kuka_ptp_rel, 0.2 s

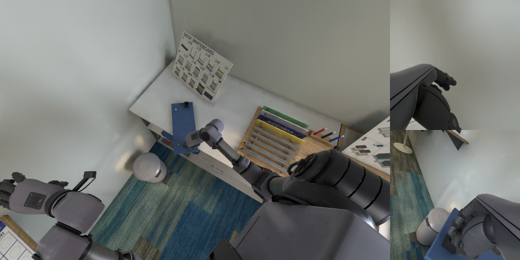R joints -8 7 107 39 -76 -56, 391 -202 54, 2 4 -100, 55 83 5, 0, tips 15 52 117, 21 56 124, 5 76 128, -12 43 56, -28 39 51. L joints 9 4 132 149 66 -149, 561 276 398, 65 29 -71, -56 -45 -70, 96, tips 15 12 123, 26 -105 124, 5 -106 125, -16 -106 122, -40 -102 103. Torso joints 579. Base. Camera 203 -40 869, 29 -28 -92, -70 -71 0

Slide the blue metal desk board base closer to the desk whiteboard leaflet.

R: PTP_REL {A1 -0.04, A2 -0.13, A3 0.01, A4 -0.11, A5 0.00, A6 -0.04}
R: SET_index({index_x 0.0, index_y -1.1, index_z -0.8})
